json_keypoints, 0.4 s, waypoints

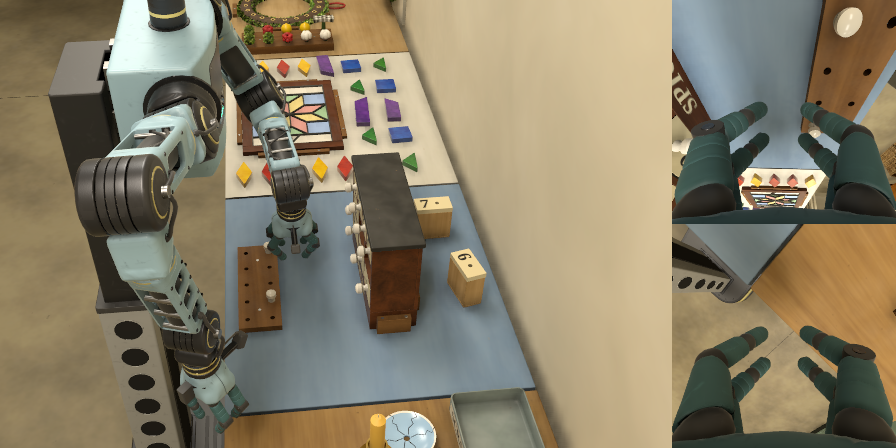R 86 -423 138, 7 7 -99, 72 -70 0, 30, tips 18 -23 131, 19 23 131, -19 23 131, -19 -23 131. L 239 34 88, 1 27 -96, -100 -2 -1, 32, tips 18 24 131, 19 -24 131, -19 -24 131, -19 24 131. Base. Camera 202 -1245 1215, 8 76 -64, 99 -10 0
{"right": {"points": [77.7, -431.5, 257.5, 68.1, -405.3, 138.2, 103.9, -440.2, 138.1], "thumb": [18.1, -23.0, 131.4], "index": [18.6, 23.2, 131.4], "middle": [-18.6, 22.7, 130.7], "ring": [-18.6, -22.7, 130.7]}, "left": {"points": [238.6, 2.1, 203.6, 213.6, 33.5, 87.6, 265.2, 34.4, 88.2], "thumb": [18.3, 23.7, 131.4], "index": [18.6, -24.0, 131.4], "middle": [-18.6, -23.8, 130.8], "ring": [-18.6, 23.5, 131.0]}, "base": [0.0, 0.0, 0.000]}

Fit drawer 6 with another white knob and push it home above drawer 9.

{"right": {"points": [77.7, -430.9, 257.5, 67.9, -404.4, 138.2, 104.3, -439.9, 138.1], "thumb": [18.1, -22.6, 130.6], "index": [18.6, 23.1, 131.5], "middle": [-18.6, 22.6, 130.7]}, "left": {"points": [237.7, -2.7, 199.3, 209.5, 31.5, 84.8, 261.4, 34.7, 84.7], "thumb": [18.3, 24.4, 131.3], "index": [18.6, -24.2, 131.3], "middle": [-18.6, -23.2, 131.1], "ring": [-18.6, 23.2, 131.1]}, "base": [-0.3, 0.0, 0.000]}
